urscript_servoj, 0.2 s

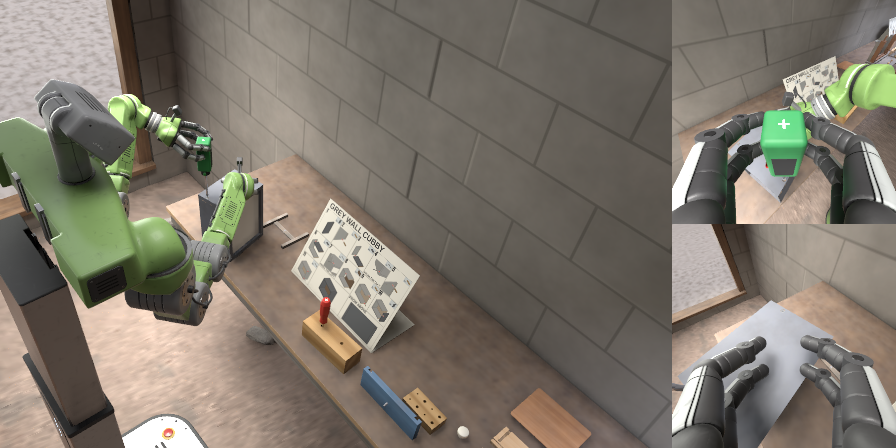R joints -40 29 36 32 30 -56 85, 614 322 1066, 45 63 -63, 82 -58 0, 37, tips 18 -27 147, 18 26 147, -18 27 147, -18 -27 147. L joints 49 -10 75 61 117 -134 81, 514 359 1243, 67 -58 -47, -66 -75 -3, 35, tips 19 25 146, 18 -26 146, -18 -25 145, -18 26 146. Torso joints 826. Base. Camera -240 -983 2340, 53 52 -67, 75 -65 8
servoj([-0.7063, 0.5008, 0.6297, 0.5560, 0.5201, -0.9711, 1.4894]) # right
rq_move(179) # right
set_thumb([0.018, -0.027, 0.147]) # right
set_index([0.018, 0.026, 0.147]) # right
set_middle([-0.018, 0.027, 0.147]) # right
set_ring([-0.018, -0.027, 0.147]) # right
servoj([0.8540, -0.1752, 1.3150, 1.0659, 2.0340, -2.3452, 1.4206]) # left
rq_move(185) # left
set_thumb([0.019, 0.025, 0.146]) # left
set_index([0.018, -0.026, 0.146]) # left
set_middle([-0.018, -0.025, 0.145]) # left
set_ring([-0.018, 0.026, 0.146]) # left
set_torso([0.826])
set_base([0.000, 0.000, 0.0000])

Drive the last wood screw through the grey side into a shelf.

servoj([-0.7063, 0.5134, 0.6113, 0.5414, 0.5168, -0.9650, 1.4855]) # right
set_middle([-0.018, 0.026, 0.147]) # right
set_ring([-0.018, -0.030, 0.148]) # right
servoj([0.8496, -0.1688, 1.2966, 1.0554, 2.0216, -2.3459, 1.4045]) # left
rq_move(215) # left
set_thumb([0.018, -0.012, 0.126]) # left
set_index([0.017, 0.024, 0.116]) # left
set_middle([-0.018, 0.024, 0.115]) # left
set_ring([-0.018, -0.024, 0.115]) # left
set_torso([0.825])
set_base([0.000, 0.000, 0.0001])
